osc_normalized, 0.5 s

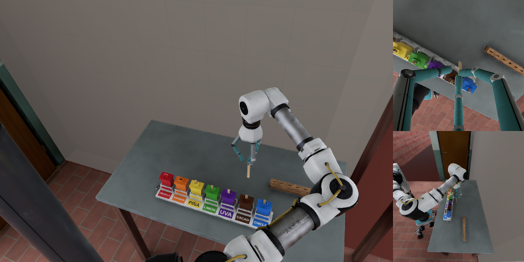R 518 -387 246, 1 1 -100, -42 -91 -1, 10, tips 0 -21 200, 6 4 199, -4 3 199. Base. Camera -189 -214 1131, 71 2 -70, -6 -99 -8

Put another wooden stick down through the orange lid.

[0.107, 0.747, 0.041, 0.024, 0.000, 0.002, 0.88, 0.000, 0.000, 0.000, 0.000, 0.000, 0.000, 0.000, 0.000, 0.000, 0.000, 0.000, 0.000]
